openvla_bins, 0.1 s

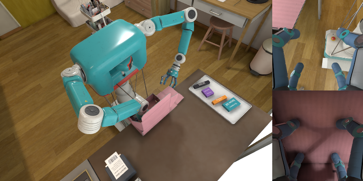R 54 188 1036, 14 55 82, 99 0 -17, 82, tips 0 -48 123, 48 0 122, 0 48 123, -48 0 123. L 229 -40 1212, -40 89 23, -90 -34 -28, 85, tips 0 49 123, 47 0 123, 0 -49 123, -50 0 123. Base. Camera 1739, -14 -55 -82

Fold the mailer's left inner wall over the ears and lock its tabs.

128 128 128 128 128 128 168 128 128 128 128 128 128 128 128 128 128 128 128 126 125 120 130 131 129 173 128 128 128 128 128 128 128 128 128 128 128 128 128 128 128
